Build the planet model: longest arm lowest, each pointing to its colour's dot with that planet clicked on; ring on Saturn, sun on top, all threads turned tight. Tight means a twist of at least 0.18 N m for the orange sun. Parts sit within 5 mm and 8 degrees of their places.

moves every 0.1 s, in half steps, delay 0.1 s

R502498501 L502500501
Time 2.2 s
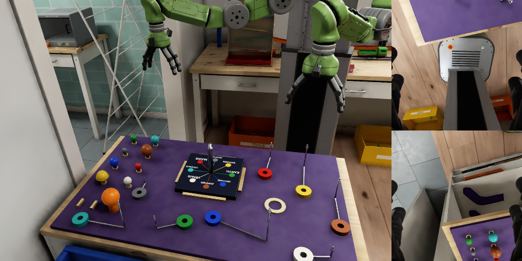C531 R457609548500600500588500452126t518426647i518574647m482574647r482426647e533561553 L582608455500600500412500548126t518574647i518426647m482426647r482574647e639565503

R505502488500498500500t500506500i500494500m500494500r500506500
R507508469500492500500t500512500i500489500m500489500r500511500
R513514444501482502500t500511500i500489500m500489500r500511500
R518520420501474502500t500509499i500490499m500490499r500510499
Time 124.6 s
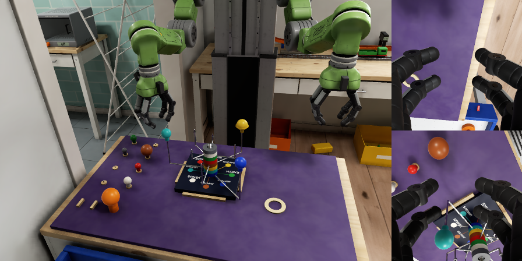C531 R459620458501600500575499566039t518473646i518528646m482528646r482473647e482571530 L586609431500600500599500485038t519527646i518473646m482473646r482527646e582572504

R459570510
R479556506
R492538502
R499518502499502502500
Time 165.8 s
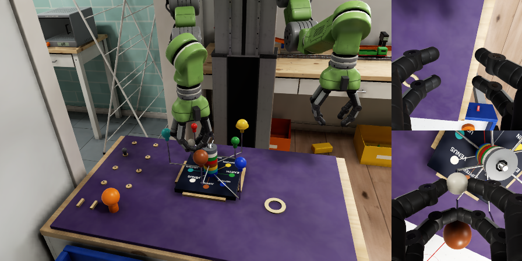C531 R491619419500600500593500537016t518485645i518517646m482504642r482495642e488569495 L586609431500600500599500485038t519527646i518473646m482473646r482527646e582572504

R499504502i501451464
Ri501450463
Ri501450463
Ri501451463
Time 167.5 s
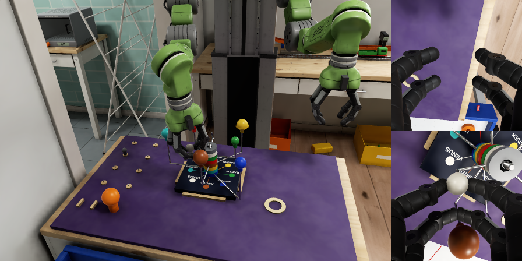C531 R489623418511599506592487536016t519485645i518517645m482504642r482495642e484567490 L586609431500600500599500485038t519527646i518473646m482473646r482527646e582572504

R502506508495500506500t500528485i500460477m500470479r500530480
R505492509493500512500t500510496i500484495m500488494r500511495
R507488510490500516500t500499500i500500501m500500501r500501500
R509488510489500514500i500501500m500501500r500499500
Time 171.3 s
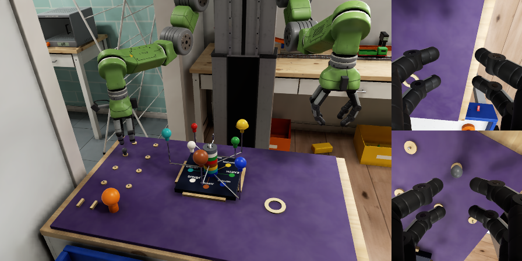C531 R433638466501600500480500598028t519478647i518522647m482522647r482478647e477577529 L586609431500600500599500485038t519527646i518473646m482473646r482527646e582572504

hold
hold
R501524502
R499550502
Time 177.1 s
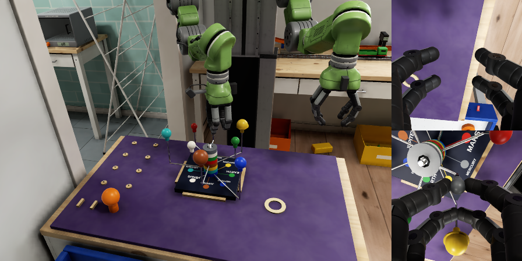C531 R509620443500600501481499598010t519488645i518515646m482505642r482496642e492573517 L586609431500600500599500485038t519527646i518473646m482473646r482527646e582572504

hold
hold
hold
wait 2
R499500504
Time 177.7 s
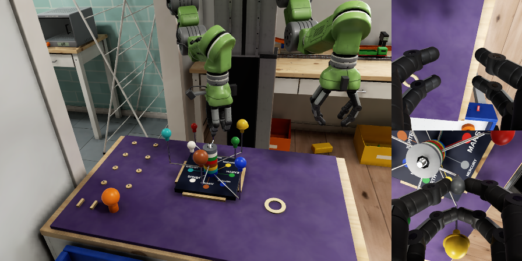C531 R509621443500600500480500598010t519488645i518515646m482505642r482496642e492574517 L586609431500600500599500485038t519527646i518473646m482473646r482527646e582572504

hold
hold
R499498502
hold
R499500504496500501500
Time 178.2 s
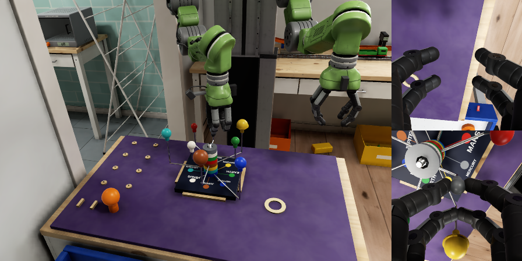C531 R509621444500600500480500598010t519488645i518515646m482505642r482496642e492574517 L586609431500600500599500485038t519527646i518473646m482473646r482527646e582572504

R498506509489500503500
R499508511483500505500
R500508513482500503500
R501508510482500503500
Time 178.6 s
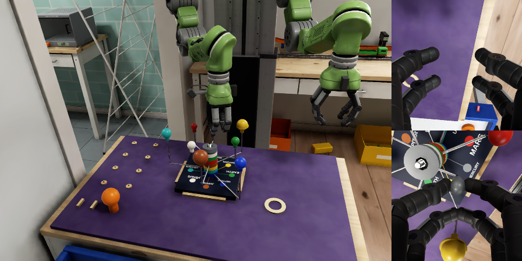C531 R509622445497600491480508598010t519488645i518515646m482505642r482496642e491576522 L586609431500600500599500485038t519527646i518473646m482473646r482527646e582572504

R500510508483500505500
R500510508483500505500
R500510508482500503500
R500512508482500503500
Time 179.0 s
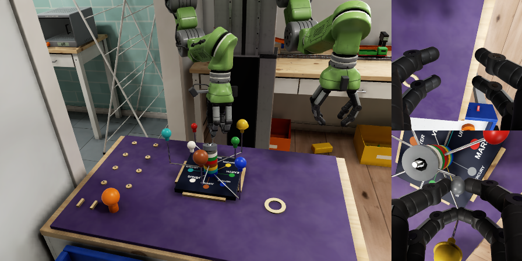C531 R509624446494597478480520596010t519488645i518515646m482505642r482496642e490579530 L586609431500600500599500485038t519527646i518473646m482473646r482527646e582572504

R500516506483500505500
R499520504489500503500
R498522501
R498522501500500500500
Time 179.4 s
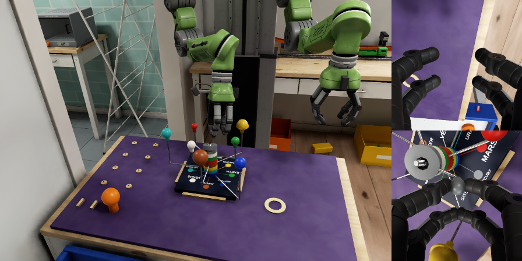C531 R510625446491594467479530593010t519488645i518514645m482505642r482496642e488581536 L586609431500600500599500485038t519527646i518473646m482473646r482527646e582572503

R496522501t499535477i500452464
hold
hold
R496500499517500495500t500519491i500471486m500477487r500522487
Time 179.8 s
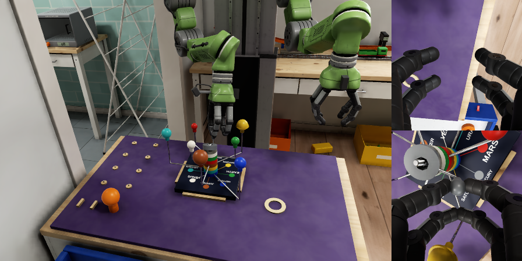C531 R510626446491594466479531593010t518488645i518514645m482505642r482496642e488581537 L586609431500600500599500485038t519527646i518473646m482473646r482527646e582572504

R495484497533500490500t501500500i500499500m500499500r500501500
R494482493536500489500t501499500i500501500m500501500r500499500
R495482491533500490500t500499499
R497484490527500492500t500499499i500500499m500501499r500499499
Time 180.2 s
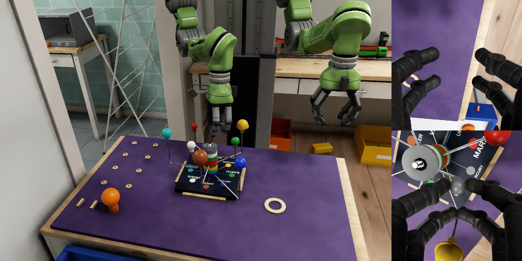C531 R509624445496599486480512597015t519486645i518517646m482508644r482494644e490579528 L586609431500600500599500485038t519527646i518473646m482473646r482527646e582572504

R498486492523500493500t500498499i500501499m500501499r500499499
R497490497513500496500t500493501i500506500m500509502r500489502
Rt500491502i500506501m500511503r500487503
Rt500494502i500504501m500511503r500488503
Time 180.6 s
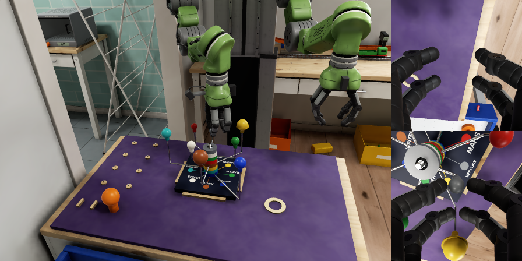C531 R509621444500600500480500598023t519481645i518520646m482512644r482488644e491574518 L586609431500600500599500485038t519527646i518473646m482473646r482527646e582572504

Rt500499501r500493502
R501500502m500504501r500496501
hold
hold
Rm500501500r500499500 Lt500507502i500493502m500493502r500507502
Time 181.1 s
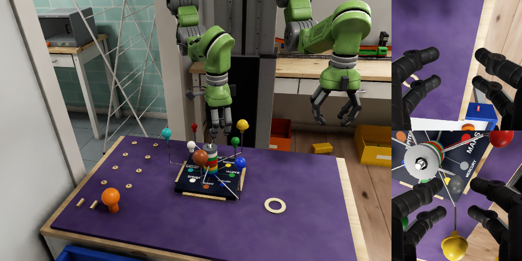C531 R509621444500600500480500598029t519478647i518523647m482521646r482479646e492574517 L586609431500600500599500485038t519527646i518473646m482473646r482527646e582572504

Lt500522504i500478504m500478504r500522504
Lt500534503i500464502m500463502r500536502
Lt500536498i500462498m500462498r500538498
Lt500524496i500474496m500474496
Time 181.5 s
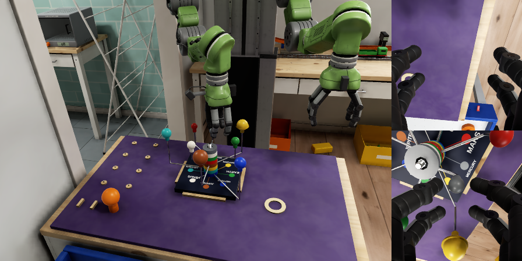C531 R509621444500600500480500598029t519478647i518523647m482522646r482478647e492574517 L586609431500600500599500485081t519549651i518452651m482452650r482548651e582572504

Lt500513497
hold
hold
hold
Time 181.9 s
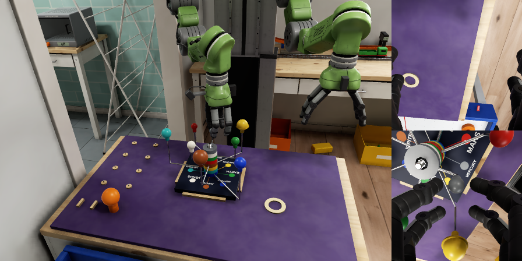C531 R509621444500600500480500598029t519478647i518523647m482522646r482478647e492574517 L586609431500600500599500485126t519575647i518426647m482426647r482573647e582572504

R499480502 L485510492t500496500i500502500m500503500r500498500
R497458509 L469524480t500490500i500508500m500509500r500492500e495510483
R488448537 L452540466t500488500i500512500m500512500r500489500e491516471
R478446571500502500500 L438552454t500490500i500511500m500511500r500490499e486522460
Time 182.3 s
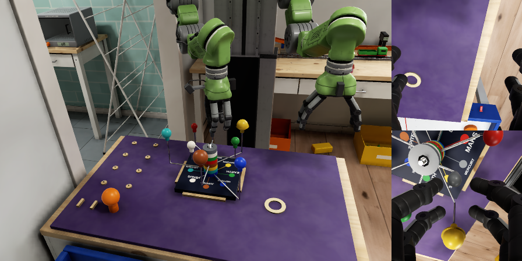C531 R508615445500600500480500598029t519478647i518523647m482522646r482478647e491573518 L582613428500600501599500485119t519567647i518432647m482433647r482567648e582573502

R468454601502506499500 L428558448t500493500i500511500m500511500r500490499e483520457
R462464618502506499500 L424560448t500495500i500511500m500511500r500490500
R463472613502504501500 L424560448t500495500i500511500m500511500r500489500
R469478599502504501500e480450600 L423562446t500494500i500511500m500511499r500488500e486506473
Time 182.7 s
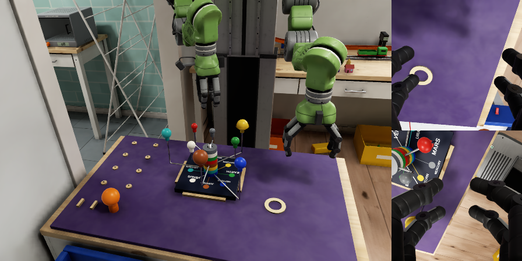C531 R501606467500600499484501599029t519478647i518523647m482522646r482478646e487570536 L567626416501600501599500485095t519557647i518447647m482447647r482554647e578577492

R478486571 L425562445t500493499i500511495m500512494r500489496e471498446
R487492548 L429560444t500492499i500511491m500512489r500489491
R492496523 L438554452t500491499i500508491m500506493r500492491
R498498507 L448542459t500491495i500504493m500504493r500496493
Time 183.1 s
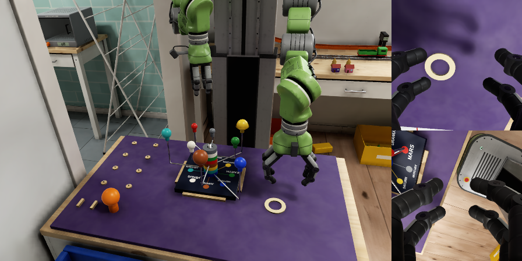C531 R497603480500600499485501599029t519478647i518523647m482522646r482478646e484564552 L551640404501600501599499485070t519548646i518462641m482463639r482539641e572576479

L463530474t500491492i500503494m500503495r500496494
L476518484i500502496
R502500506 L490508495t500495494
Lt500496494
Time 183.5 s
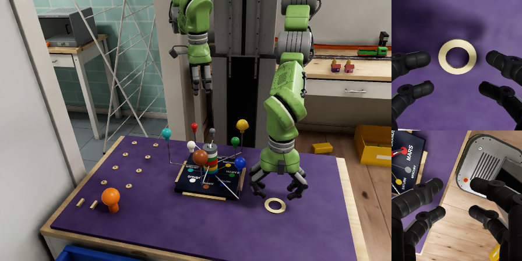C531 R497603480500600500485500599029t519478647i518523647m482522646r482478646e484563553 L544646398500600501599500485056t519537639i518466634m482467633r482534634e567572471

Lt500498500i500504499m500503499r500497499
Lt500502501i500500499m500499500r500501500
Lt500500499i500501500m500500501r500501500
Lt500499497i500498501m500498501
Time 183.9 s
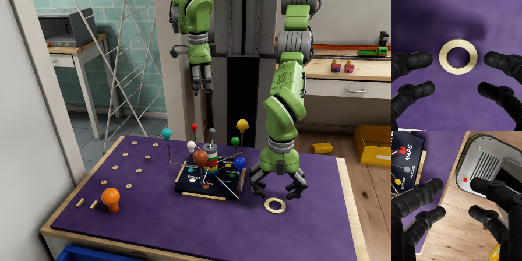C531 R497603481500600500485500599029t519478647i518523647m482522646r482478646e484563553 L544646398500600500599500485052t519536637i518467633m482467633r482533633e567572471

hold
R501500502 L502498499
hold
hold
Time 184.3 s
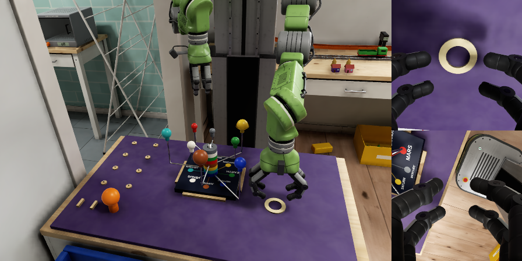C531 R497603480500600500485500599029t519478647i518523647m482522646r482478646e484563553 L544646398500600500599500485052t519534634i518466634m482466633r482534633e567571471

hold
L502524501
L502548501
L502552501
L502540499t500497497i500503497m500503497r500497498
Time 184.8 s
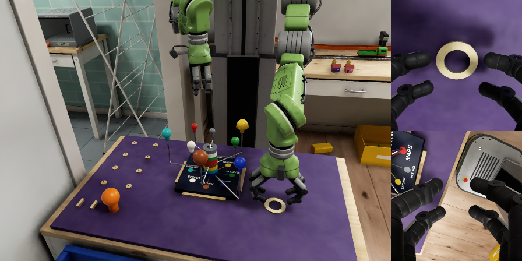C531 R497603480500600500485500599029t519478647i518523647m482522646r482478646e484563553 L544651398500600500599500485052t519534634i518466634m482466633r482534633e566571470

L501526502t500491497i500508497m500508497r500492498
L501512504t500488498i500511498m500512498r500488498
Lt500501500i500501499m500502499r500498499
Lt500495498i500508498m500508498r500492498
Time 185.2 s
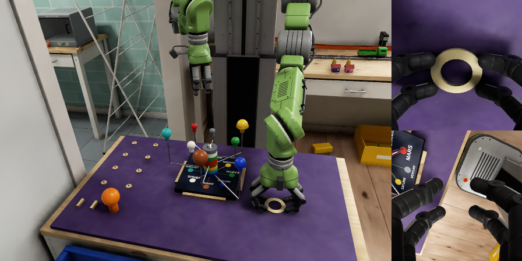C531 R497603480500600500485500599029t519478647i518523647m482522646r482478646e484563553 L544657398500600500599500485038t519527631i518473631m482473631r482528631e566570468

Lm500508497
Li500507498r500493498
L501502502
hold
L501500502
L501490502
L501474504
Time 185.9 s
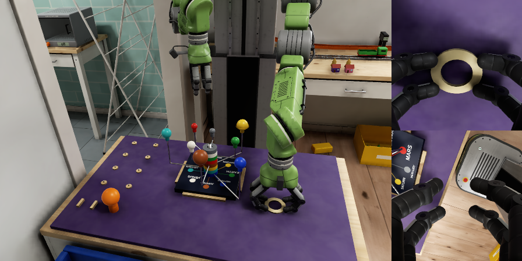C531 R497603481500600500485500599029t519478647i518523647m482522646r482478646e484563553 L544658398500600500599500485038t519527631i518473631m482473631r482526631e566570468

L500440508
L502412520
R501498504 L504400543
L507404567
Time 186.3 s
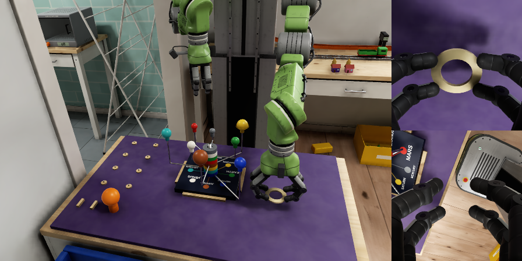C531 R497604480500600500485500599029t519478647i518523647m482522646r482478646e484563553 L544646400500600500599500485038t519527631i518473631m482473631r482526631e567573473

L507416588
L504428599
L490434601
L473434600
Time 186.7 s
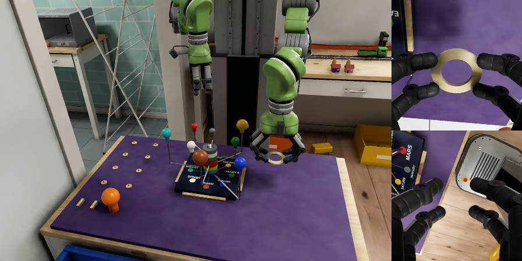C531 R497603480500600500485500599029t519478647i518523647m482522646r482478646e484563553 L546628417500600499599500485038t519527631i518473631m482473631r482526631e571578489

L455436593
L439442583
L436452571
L443466561
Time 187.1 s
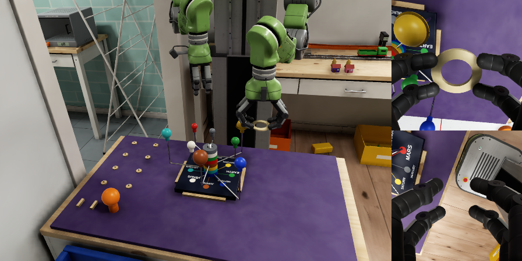C531 R497603480500600500485500599029t519478647i518523647m482522646r482478646e484563553 L537614437500600499599500485038t519527631i518473631m482473631r482526631e572576501

L461488543
L476506526
L489508512
Le507472510
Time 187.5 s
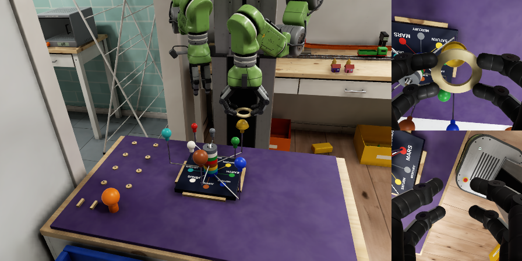C531 R497603480500600500485500599029t519478647i518523647m482522646r482478646e484563553 L528611446500600500599500485038t519527631i518473631m482473631r482526631e571575504

L501500502
hold
L501502502
L502516501
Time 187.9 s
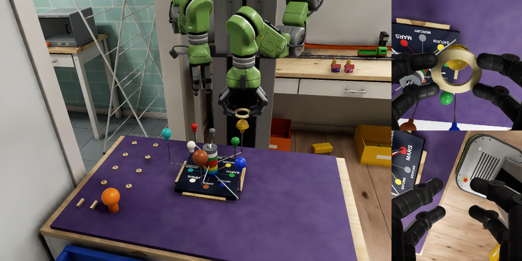C531 R497603480500600500485500599029t519478647i518523647m482522646r482478646e484563553 L527611446500600500599500485038t519527631i518473631m482473631r482526631e571575504

L503534503e507514508
L501538504
L501530502
L501520502
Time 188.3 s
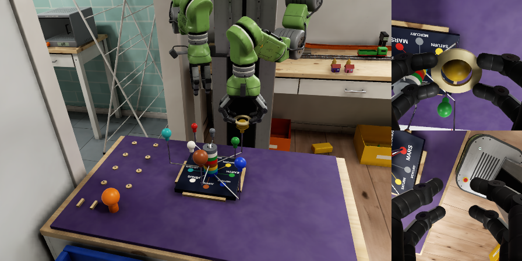C531 R497603480500600500485500599029t519478647i518523647m482522646r482478646e484563553 L527618447500600500599500485038t519527631i518473631m482473631r482526631e572578505

L501514502
L502508501
L501504502t500496498i500506498m500506498r500495498
L501500502t500499499i500502499m500502499r500498499
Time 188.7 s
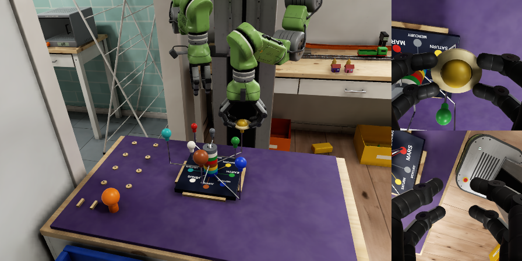C531 R497603480500600500485500599029t519478647i518523647m482522646r482478646e484563553 L527621446500600500599500485038t519527631i518473631m482473631r482526631e572579505

Lt500501500i500499500m500499500r500501500
Lt500502500i500498500m500498500
Lt500503500i500497500m500497500r500503500
Lt500506501i500494501m500494501r500507501
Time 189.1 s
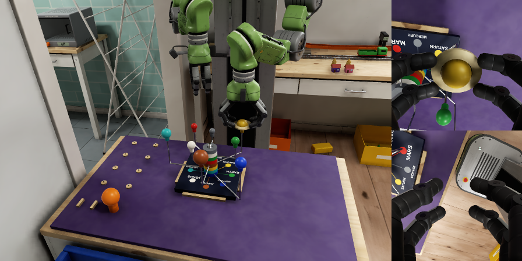C531 R497603480500600500485500599029t519478647i518523647m482522646r482478646e484563553 L527621446500600500599500485040t519528631i518472631m482472631r482527631e572579505

Lt500504501r500506501
Lm500497501
hold
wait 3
L501480502
